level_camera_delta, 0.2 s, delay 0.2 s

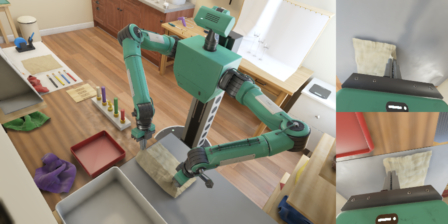R -6 830 636, 5 98 -19, 71 9 70, 2. L 163 830 453, -19 98 5, -71 -10 -70, 2. Base. Camera 1727, 10 67 74, 99 -14 0

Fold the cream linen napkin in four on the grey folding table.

R531510530492500509498 L532510531491499509498 B500500500
